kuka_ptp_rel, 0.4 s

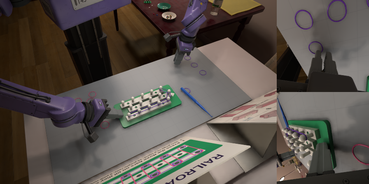R joints 72 68 70 108 -38 -27 -165, 444 -158 32, 20 76 -62, -15 -61 -78, 0. L joints 91 64 61 119 -75 -74 126, 383 230 33, -9 -11 -99, 77 -63 0, 9. Torso joints 822. Base. Camera 760 -313 612, -48 38 -79, 64 77 -1

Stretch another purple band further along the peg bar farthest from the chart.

R: PTP_REL {A1 0.03, A2 -0.11, A3 -0.03, A4 -0.07, A5 -0.04, A6 0.02, A7 0.08}
R: GRIP(0.3)
L: PTP_REL {A1 -2.27, A2 -0.06, A3 1.25, A4 -0.69, A5 -1.16, A6 0.38, A7 -0.27}
L: GRIP(9.6)
